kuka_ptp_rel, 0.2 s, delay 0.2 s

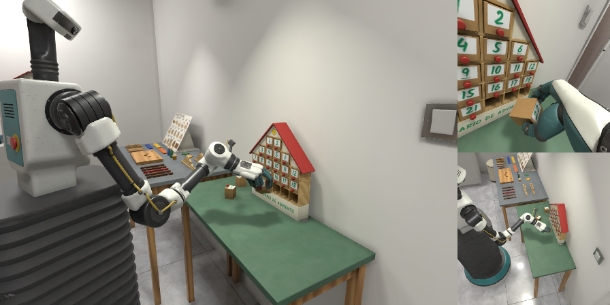R joints 21 11 95 -37 -78 83, 547 -419 138, 45 -19 -87, 14 -95 28, 40, tips 15 19 124, 24 74 126, 6 74 125, -10 42 56, -22 42 51. Torso joints 284. Base. Camera -277 -869 506, 78 58 -24, 59 -81 -2

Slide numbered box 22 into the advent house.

PTP_REL {A1 1.97, A2 -1.91, A3 -6.77, A4 -3.82, A5 2.80, A6 15.56}
GRIP(25.6)
